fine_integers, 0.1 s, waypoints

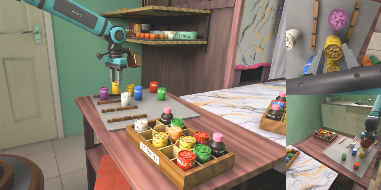R 674 46 95, 0 0 -100, -34 94 0, 40. Camera 332 -891 347, 44 84 -31, 89 -46 2
67366,4562,9489,-5374,30941,55,3963

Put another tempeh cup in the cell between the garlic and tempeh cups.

66933,1240,14380,-5371,30906,58,3663
